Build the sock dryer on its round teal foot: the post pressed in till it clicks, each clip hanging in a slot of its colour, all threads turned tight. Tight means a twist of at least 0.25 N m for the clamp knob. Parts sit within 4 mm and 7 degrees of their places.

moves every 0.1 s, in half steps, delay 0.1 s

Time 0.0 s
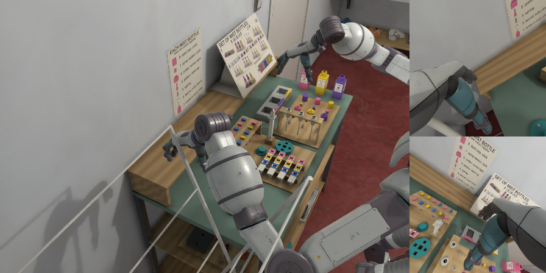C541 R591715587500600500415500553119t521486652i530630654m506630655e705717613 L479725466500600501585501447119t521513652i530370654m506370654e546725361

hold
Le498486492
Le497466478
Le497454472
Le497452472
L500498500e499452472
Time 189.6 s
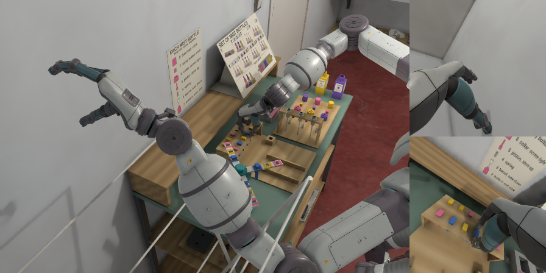C541 R538768555500600500414500551013t521535653i523582655m509554593e652677605 L421619416403518517516598490119t521514652i530370654m506370654e545715356

Rt500503501i501493500
Rt500498500i501493499
R500504500i501494499
Rt500505499i501494499
Rt501511498i501492498m500500496
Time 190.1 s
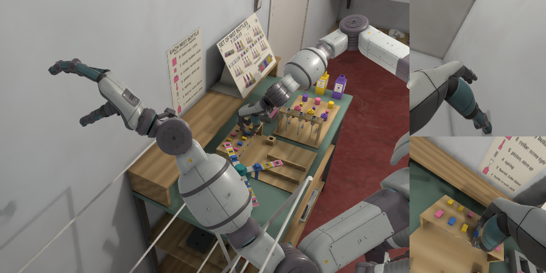C541 R538768555500600500414500551009t521535653i524574655m509554593e652677605 L421619416403518517516598490119t521514652i530370654m506370654e545715356

Rt501514497i501490497
Rm500500496
Rm500500496
Rt501511497m500500496
Rm500500496
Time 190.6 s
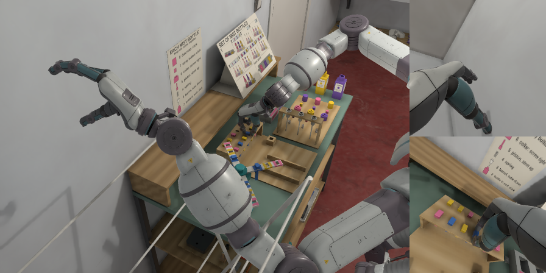C541 R538768555500600500414500551006t521537653i524573655m509555587e652677605 L421619416403518517516598490119t521514652i530370654m506370654e545715356

hold
Rm500500496
hold
Rm500500496
hold
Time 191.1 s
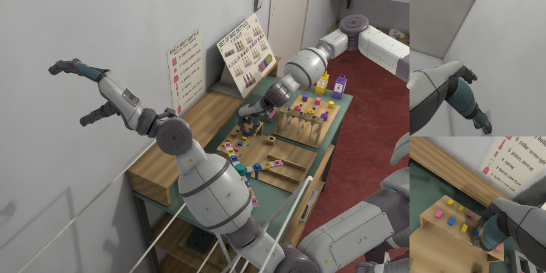C541 R538768555500600500414500551006t521537653i524573655m509555581e652677605 L421619416403518517516598490119t521514652i530370654m506370654e545715356

R500488500e498486498
R500462500m500501499e502472498
R498434500e510462501
R500416500e514454501
R502428500e510460499
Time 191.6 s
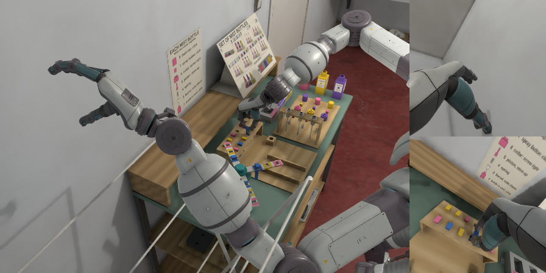C541 R538758555500600500414500551007t521538653i524574655m509556578e653672605 L421619416403518517516598490119t521514652i530370654m506370654e545715356

R500450500
R497456490500494500500
R495452474500484498500
R491436449500478498500e491462488
R488428421500474500500e477456479
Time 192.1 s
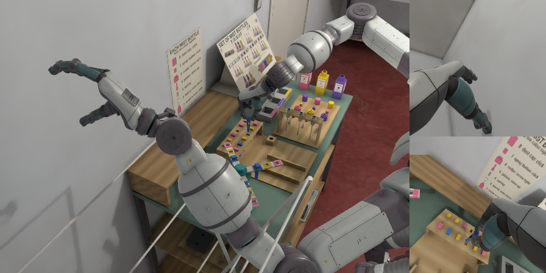C541 R538743552500600500410500544007t521538653i524574655m509556578e655664605 L421619416403518517516598490119t521514652i530370654m506370654e545715356

R485430399500476500500e463462472
R484438391500478498500e452462463
R482448389500480498500e446466459
R480448389498482500500e446468457
R482456387498482500500e444470453
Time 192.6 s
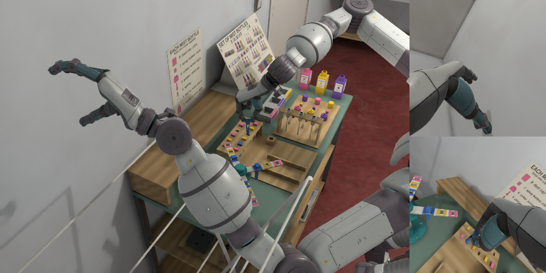C541 R533725524501600501403501525007t521538653i524574655m509556578e645653597 L421619416403518517516598490119t521514652i530370654m506370654e545715356

R484458385498482500500e443474449
R482462383498482500500e441478445
R482466381500482500500e439482441
R482472381500480500500e439484437
R480476381498480500500e441486435
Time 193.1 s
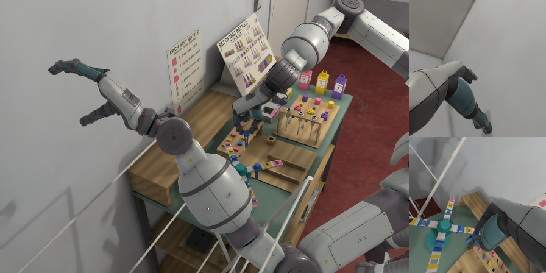C541 R529715492501600500400501508007t521538653i524574655m509556578e629646582 L421619416403518517516598490119t521514652i530370654m506370654e545715356

R480484379498480500500e439494431
R482494379498478500500t502511497e443500433
R484508391498476500500e447510437
R487520411500476502500e456520452
R491530439498480502500e469528472
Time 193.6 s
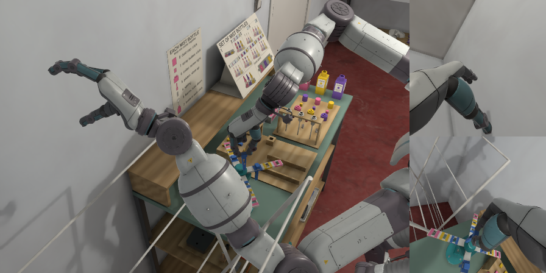C541 R524713461502600500401502487006t522538653i524574656m509556578e613644563 L421619416403518517516598490119t521514652i530370654m506370654e545715356

R496532468498484500500e483526489
R497526488498488500500e492520500
R500518496
R500508500498498502500
R500504500
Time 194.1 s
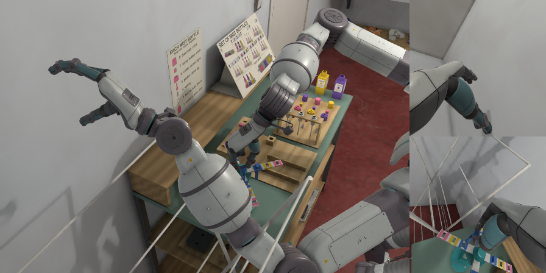C541 R523720454502600500403502476006t522538653i524574656m509556578e608650559 L421619416403518517516598490119t521514652i530370654m506370654e545715356

hold
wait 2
R502500500
R506502500
R508504500
R510504501
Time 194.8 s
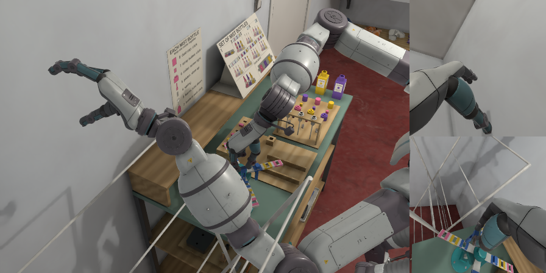C541 R524720454501600499403501476006t522538653i524574656m509556578e608650560 L421619416403518517516598490119t521514652i530370654m506370654e545715356

R510504501
R510506503
R508508502
R502508502
R498510502
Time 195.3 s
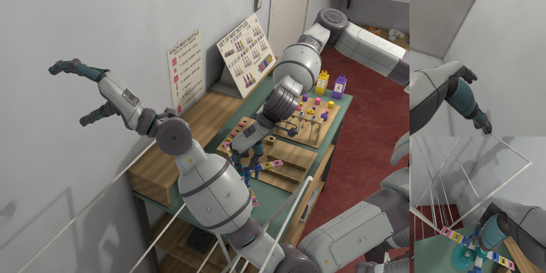C541 R526722454501600499403501476006t522538653i524574656m509556578e609651561 L421619416403518517516598490119t521514652i530370654m506370654e545715356

R498510500
R500508500
R500504500
R500502500
hold
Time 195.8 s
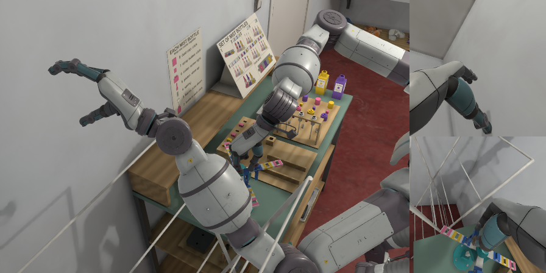C541 R526724454501600499403501476006t522538653i524574656m509556578e608652561 L421619416403518517516598490119t521514652i530370654m506370654e545715356

hold
R500522500
R502542500e494518500
R502554500e494522502
R502552500
R502544500
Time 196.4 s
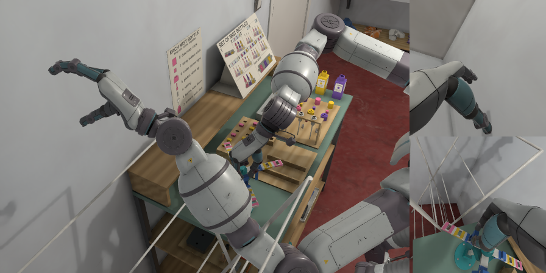C541 R526733454501600499403501476006t522538653i524574656m509556578e607656561 L421619416403518517516598490119t521514652i530370654m506370654e545715356

R502532500
R500518500
R500516502
hold
hold
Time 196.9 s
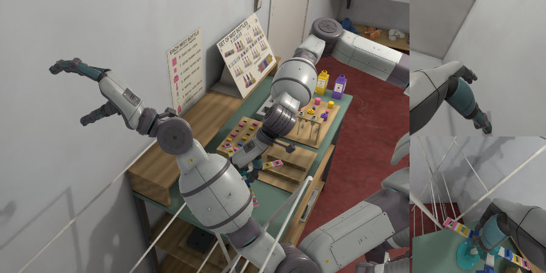C541 R527738454501600499403501476007t522537653i524573655m509556578e606660561 L422619416403518517516598490119t521514652i530370654m506370654e545715356

hold
hold
Rt501508498i501493497
Rt500503499i500497499
Rt500499500i500500501
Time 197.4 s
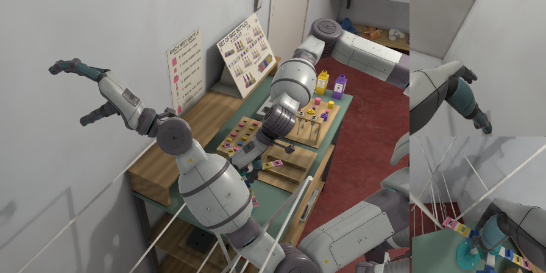C541 R526739454501600499403501476007t522537653i524574655m509556578e606661561 L421619416403518517516598490119t521514652i530370654m506370654e545715356

Ri500501500
Rt500499500
Rt500499500i500501499
Rt500497500i499503500
Rt500495500i499504500
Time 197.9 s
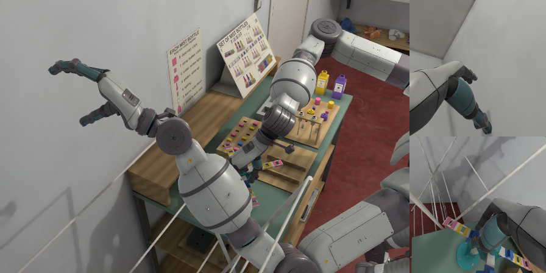C541 R526739454501600499403501476010t522535653i524576655m509556578e606661561 L421619416403518517516598490119t521514652i530370654m506370654e545715356

Rt500497500i499504500m500500502
Rt500499500i500504500m500499506
R502496500t500501500m500497507
R502474500t500502500m500499508
R500452506500502500500t500501500i500501499e510466501
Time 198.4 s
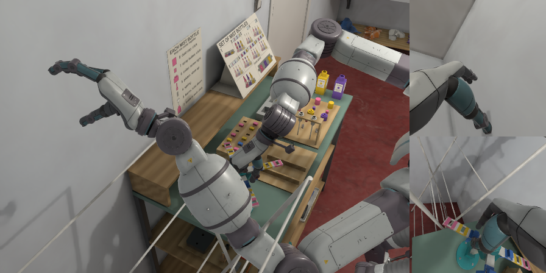C541 R527739454501600499403501476015t522532653i523582655m509553585e606661561 L421619416403518517516598490119t521514652i530370654m506370654e545715356

R502448544502518500500t500501500m500501505e523456515
R505456588502536500500e540462540
R506478618500538500500m500500503e551478559
R505502628500530500500m500500502e555492565
R505518628502526500500
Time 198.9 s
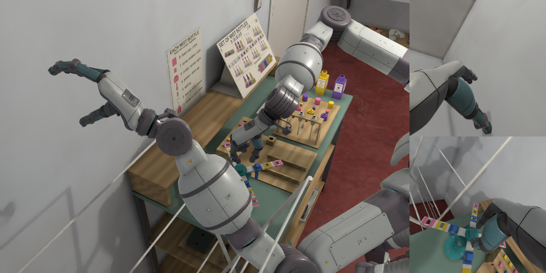C541 R527729474501600499400501498015t522533653i523583654m509554592e614652569 L421619416403518517516598490119t521514652i530370654m506370654e545715356

R506524624502524500500
R506532620500522500500e553518559
R506538620500522498500e553516555
R508542621502522500500e551522551
R508550619502522500500e550530549
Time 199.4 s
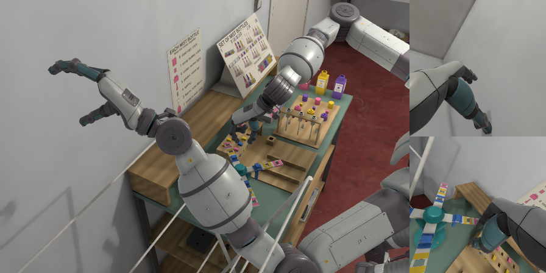C541 R529737508501600499402501520015t522533653i523583654m509554592e629656586 L421619416403518517516598490119t521514652i530370654m506370654e545715356

R506554614502524500500e542532542
R502556608502524500500e534532532
R505562590502524500500e527532525
R504560570502524500500
R502548544502520500500
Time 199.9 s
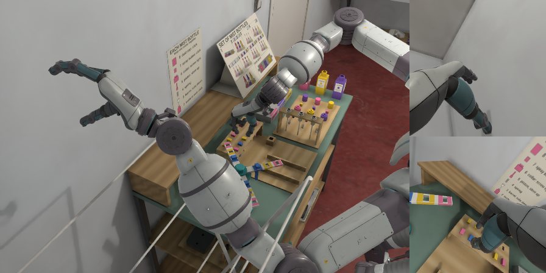C541 R530752536500600499409500541015t522533653i523583654m509554592e640665597 L421619416403518517516598490119t521514652i530370654m506370654e545715356

R501540522502514500500
R499522510502508502500
R500512504500506500500
R500506502
hold
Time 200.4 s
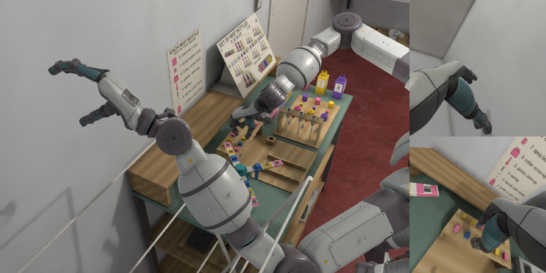C541 R531760541500600500414501551015t522533653i523583654m509554592e640671598 L421619416403518517516598490119t521514652i530370654m506370654e545715356

hold
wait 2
R495512486
R489526473e473506483
R491532478e473512483
R494528492
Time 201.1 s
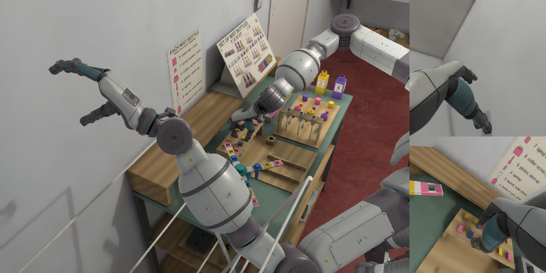C541 R530763538500600500414501550015t522533653i523583654m509554592e637672596 L421619416403518517516598490119t521514652i530370654m506370654e545715356

R500524500
R500514502
hold
hold
hold
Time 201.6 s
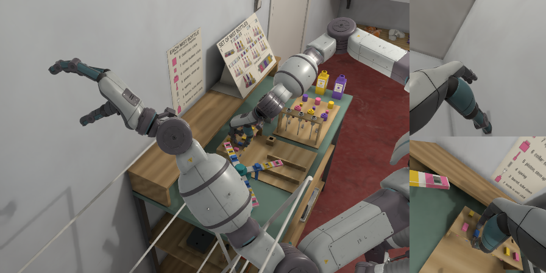C541 R529768537500600500414500550015t522533653i523583654m509554592e636675595 L421619416403518517516598490119t521514652i530370654m506370654e545715356

Rt500503500i500499500
Rt500504500i500497500
Rt500504500
Rt499504500i500497500
Rt499503500i500497500
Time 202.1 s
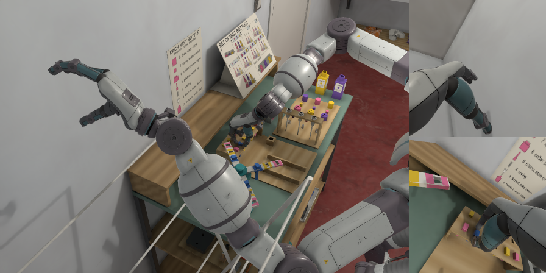C541 R529768537500600500414500550010t522537653i523580654m509554592e636675595 L421619416403518517516598490119t521514652i530370654m506370654e545715356

Rt499503500
Rt500504500i500497500
Rt500502499i500498499
Rt501506498i501494498m500500497
Rt501509497i501491497m500499496
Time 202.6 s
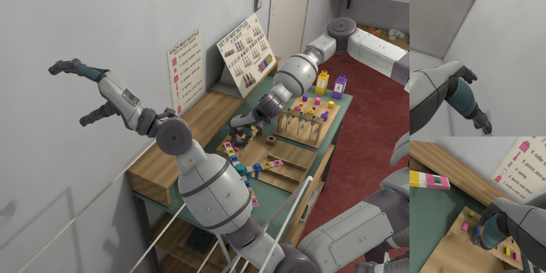C541 R529768537500600500414500550006t521540653i523578655m509554592e636675595 L421619416403518517516598490119t521514652i530370654m506370654e545715356

Ri501492498m500500496
Rm500500496
Rm500500496
Rm500500496
Rm500500496
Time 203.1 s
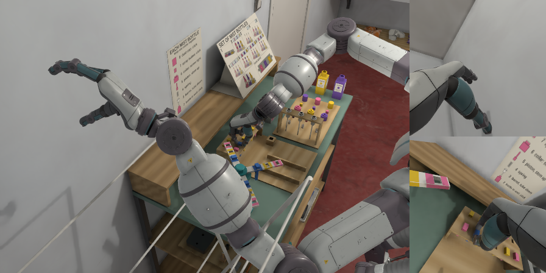C541 R529768537500600500414500550004t521541652i524578654m509554586e636675595 L421619416403518517516598490119t521514652i530370654m506370654e545715356

R500486500
R500462500m500500496
R500438500e508464500
R500422498e512450501
R500408498m500502499e512446499
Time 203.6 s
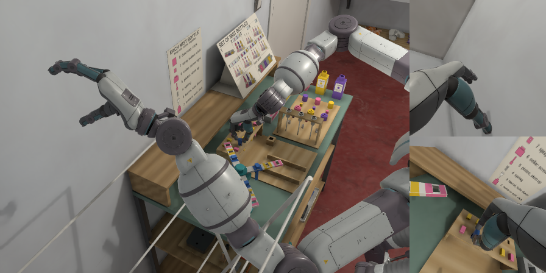C541 R529761537500600500414500551004t521541652i524578654m509554580e637671596 L421619416403518517516598490119t521514652i530370654m506370654e545715356

R500402500e514448501
R495400482500510498500e493446482
R481396449500528500500e455438450
R472408418502538498500e424440422
R465422402502534498500e418448412
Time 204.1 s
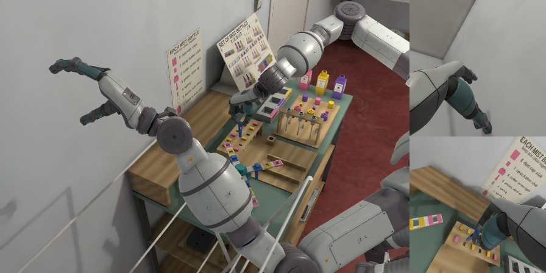C541 R527734533500600499419500558005t521541652i524578654m509556579e636656592 L422619417403518517516598490119t521514652i530370654m506370654e545715356

R461434396502528498500e419458406
R463450392502526498500e419468400
R462458390502526500500e419476392
R462470386500526500500e422486386
R460480384500528500500e426494380
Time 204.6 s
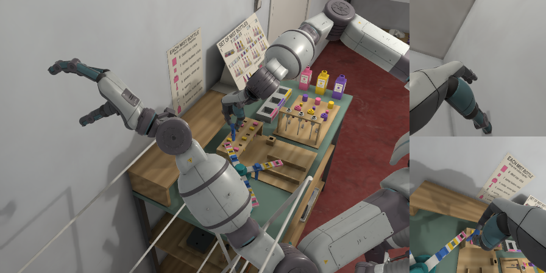C541 R518717505501600500438501579005t521541652i524578654m509556579e614646566 L421619416403518517516598490119t521514652i530370654m506370654e545715356

R460488382502528500500e424526380
R463502392502528500500e432544388
R469514410500528500500
R477518435500526500500
R488522459500520500500
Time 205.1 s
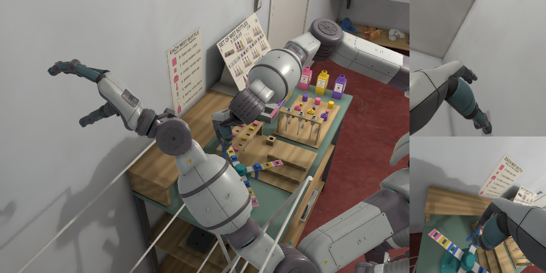C541 R508716476501600499461501592005t521541652i524578654m509556579e596651535 L421619416403518517516598490119t521514652i530370654m506370654e545715356

R493518480502514500500
R496514492502510500500
R498510496500506502500
hold
hold
